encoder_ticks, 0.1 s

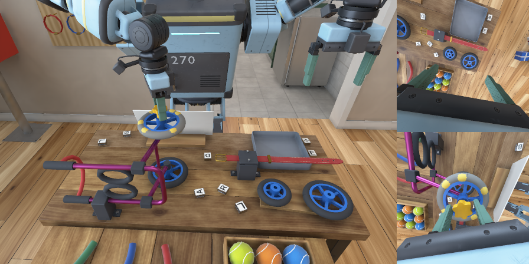R joints 146 23 -118 102 -62 72 136, 468 -95 1057, 1 1 -100, -94 -35 -1, 49. L joints -14 139 41 88 128 -86 28, 509 332 1167, 0 0 -100, 0 100 0, 110. Torso joints 443. Base. Camera 1026 21 1407, -80 -1 -61, -1 100 -1
3708,2313,707,3205,1348,2869,3598,49,1894,3630,2511,3047,3505,1075,2367,110,443,0,0,2048

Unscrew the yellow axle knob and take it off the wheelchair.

3708,2313,707,3205,1348,2868,3597,9,1894,3630,2511,3047,3505,1075,2367,110,443,0,0,2048
